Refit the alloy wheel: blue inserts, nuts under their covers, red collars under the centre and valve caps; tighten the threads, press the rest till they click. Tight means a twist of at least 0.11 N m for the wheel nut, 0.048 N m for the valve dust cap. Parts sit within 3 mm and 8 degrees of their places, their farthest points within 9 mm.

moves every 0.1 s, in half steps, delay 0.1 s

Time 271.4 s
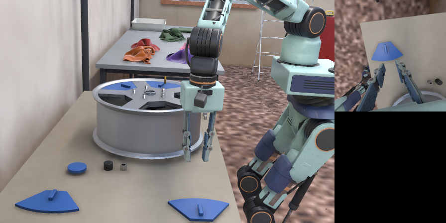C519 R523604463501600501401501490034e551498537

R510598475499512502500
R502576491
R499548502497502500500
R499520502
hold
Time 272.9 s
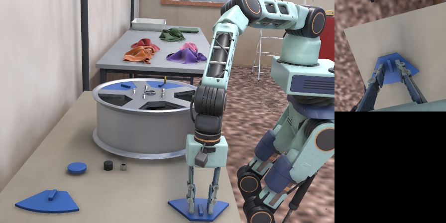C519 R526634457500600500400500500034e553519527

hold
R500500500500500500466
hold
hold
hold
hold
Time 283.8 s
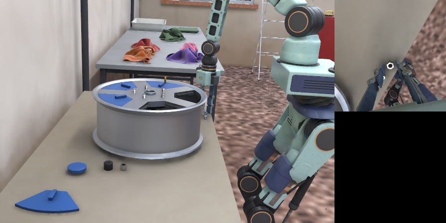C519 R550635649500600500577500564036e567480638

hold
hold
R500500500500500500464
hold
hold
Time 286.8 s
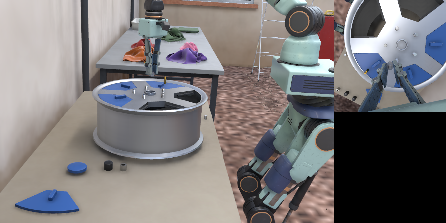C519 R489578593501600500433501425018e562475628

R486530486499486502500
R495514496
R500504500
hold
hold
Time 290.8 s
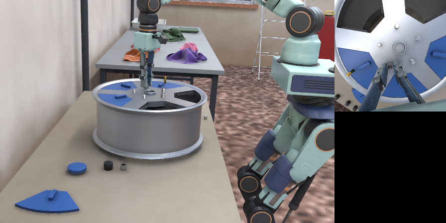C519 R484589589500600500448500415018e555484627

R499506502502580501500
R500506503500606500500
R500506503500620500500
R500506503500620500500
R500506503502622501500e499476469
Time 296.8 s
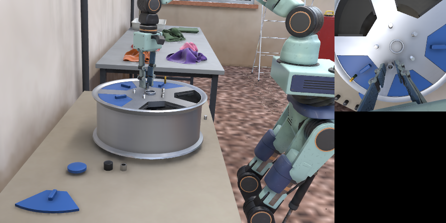C519 R484589589500600500432500427028e555483626

R500500500500604500500
R500500500500616500500
R500500500500616500500
R500500500500618500500
R500500500500616500500e499480469
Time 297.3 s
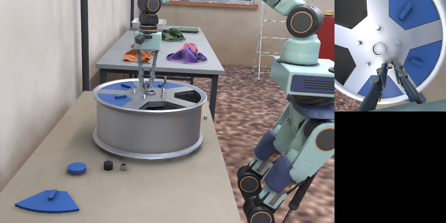C519 R484589589500600500401500517021e555477619

R502500501500616500500
R502500501500616500500
R502500501500618500500
R502500501500618500500
R502500501501616498500e499490466
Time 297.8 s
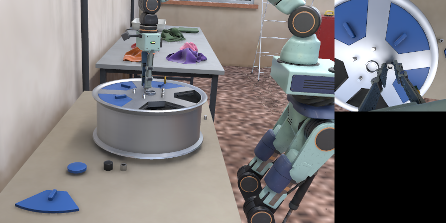C519 R484589589500600499470500596021e556472610

R502500501501616498500
R502500501500616500500
R502500501502618501500
R500500503501616498500
R500500503500614500500e499494469
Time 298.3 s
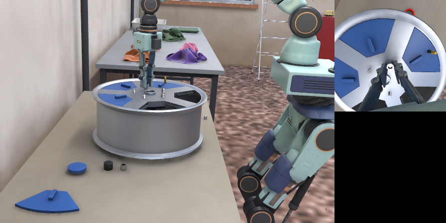C519 R484589589500600500571501570021e555469599

R502500504503618500500
R502500504503616500500
R502500504503616500500
R502498504503614500500e499498466
R502498504503616500500
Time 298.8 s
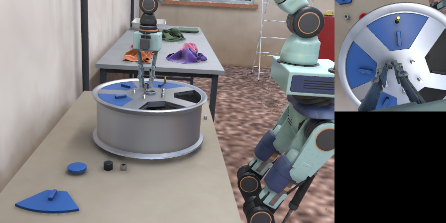C519 R484589588500600499595500469021e555468590

R502498504503614500500
R502498504503592500500
R502498504503564500500
R502498504503534500500
hold
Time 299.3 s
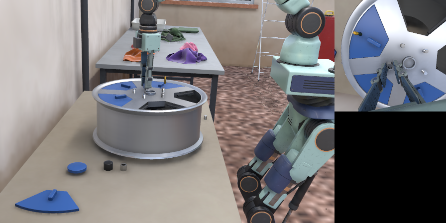C519 R484589588500600499542499409021e555468582

hold
R502498504501476498510
R502498504501448498509
R503500502500418500500
R501502498500394500500
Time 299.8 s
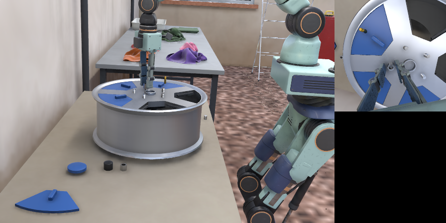C519 R484589589500600500562500421030e555468583

R500500500500384500500e500500541
R498500499500382500500
R500500500500386500500
R501502498498382499500
R500500500498384499500
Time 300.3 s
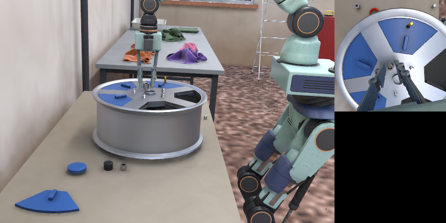C519 R484589589500600500599500517030e555467592

R500500500500384500500e500508541
R500500500500384500500
R500500500500382500500
R498500499498384499500
R500500497498384499500
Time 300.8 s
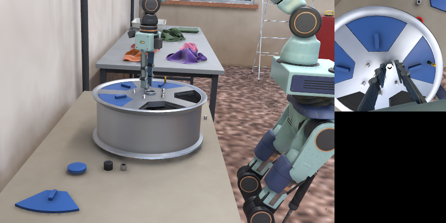C519 R484589589500600500530500595030e556469602

R500500500500384500500
R500500500500384500500e499518540
R500500500500384500500
R499502502500382500500
R501502498500384500500
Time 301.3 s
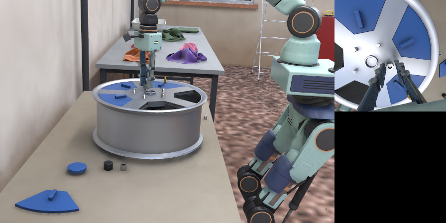C519 R484589589500600500429500570030e556473613

R501500498500384500500
R500500500500384500500e500526538
R500500500500384500500
R499500502500384500500
R498500499500388500500
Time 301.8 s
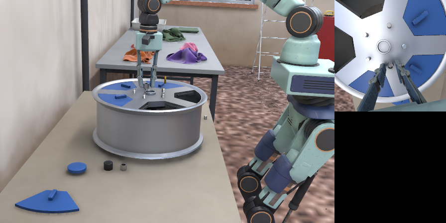C519 R484589589500600500402500479030e556479622

R498500499500410500500
R500500500500436500500
R500500500500466500500
hold
R500500500
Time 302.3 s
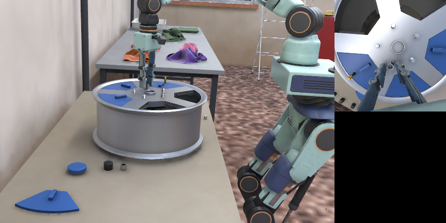C519 R484589589500600500441500419030e555484627

R500500500500500500500
hold
R500500500500504500470
R501500498500524500500e500500500
R501500498500548500500
R500500500500580500500
R500500500500604500500
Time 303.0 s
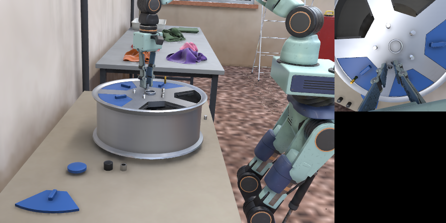C519 R484589589500600500427500431021e555483626

R500500500500614500500
R500500500500616500500
R500500500500616500500e500480472
R500500500500618500500
R500500500500616500500
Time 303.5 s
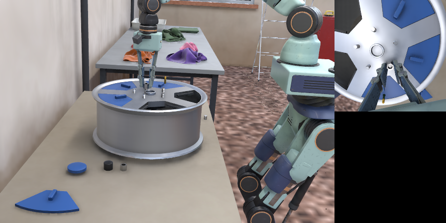C519 R484589589500600500404500528021e555477618

R500500500500616500500
R502500501500616500500
R502500501500616500500e501486467
R502500501501616498500
R502500501501616498500
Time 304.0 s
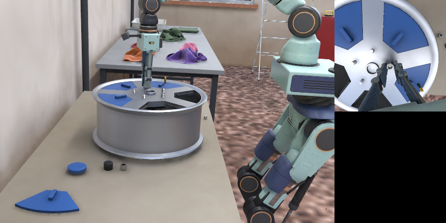C519 R484589589500600500481500598021e556471608

R502500501500618500500
R502500501502618501500e499490466
R502500501503616500500
R500500503500616500500
R502500504500616500500
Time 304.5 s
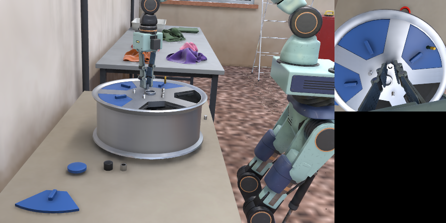C519 R484589589500600500579500562021e555469598

R502500504503616500500
R502500504503616500500
R502500504503614500500e499498466
R502500504503616500500
R502500504503612500500
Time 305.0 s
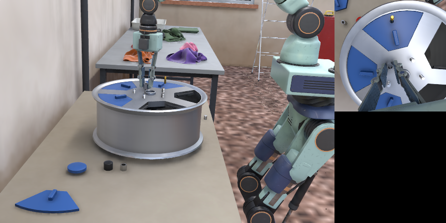C519 R484590588500600499591500459021e555468588

R502498504503592500500
R502498504501566498500
R502498504501534498500
hold
hold
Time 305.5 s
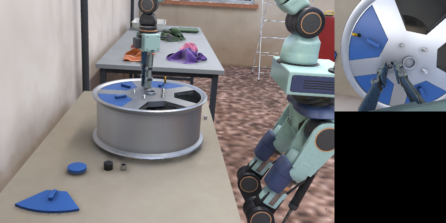C519 R484590588500600499540499408021e555468581

R502498504501476498510
R502498504501448498500
R502500501500416500500
R501502498500394500500e503498538
R500500500500386500500
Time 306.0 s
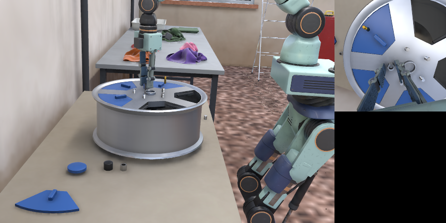C519 R484589589500600500569500428031e555468584

R500500500498386499500
R500502497498384499500
R498502499500384500500
R500500500500382500500
R500500500498382499500e501506544
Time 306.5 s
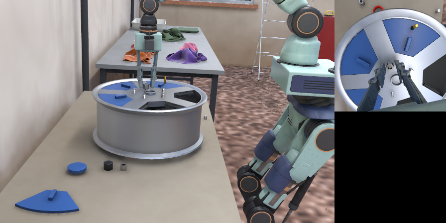C519 R484590589500600500596500527031e555468594

R500500500498384499500
R500500500500384500500
R501502498500382500500
R500500500500382500500
R499500502498384499500e500518541
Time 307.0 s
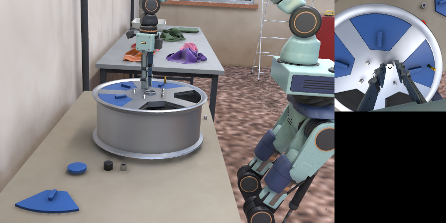C519 R484590589500600500519500598031e555470604

R500500500498386499500
R500500500500384500500
R501500498500384500500e499520537
R500502497500386500500
R499502502500384500500
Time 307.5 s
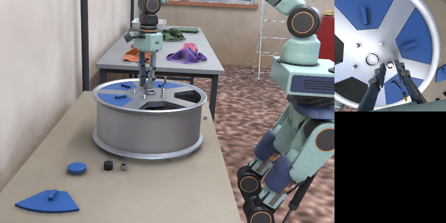C519 R484589589500600500422500562031e555475615

R500500500500384500500
R500500500500382500500e500526536
R498500499500384500500
R498502499500388500500
R500500500500408500500
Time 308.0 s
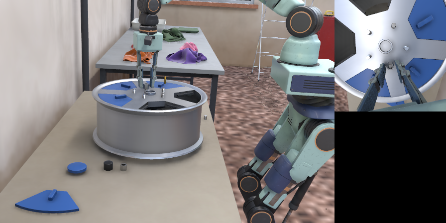C519 R484590589500600500405500469031e555481624

R500500500500436500500
R500500500500466500500
hold
hold
R500500500500524500469e500500500
